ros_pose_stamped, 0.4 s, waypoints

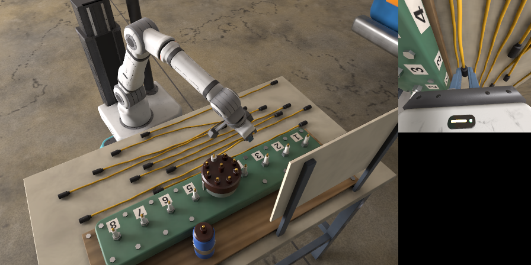R 618 200 52, 7 42 -90, -100 4 -6, 15. Base. Camera 1095 -310 867, -55 36 -76, 57 82 -3
pose: {position: {x: 0.6175, y: 0.2001, z: 0.0516}, orientation: {x: -0.681, y: 0.699, z: 0.129, w: 0.178}}
gripper: {position: 0.0146}
base: {forward: 0.0000, left: 0.0000, turn_left: 0.000}

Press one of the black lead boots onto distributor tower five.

pose: {position: {x: 0.6376, y: 0.1502, z: 0.1163}, orientation: {x: -0.787, y: 0.605, z: -0.040, w: 0.115}}
gripper: {position: 0.0003}
base: {forward: 0.0001, left: 0.0000, turn_left: 0.000}
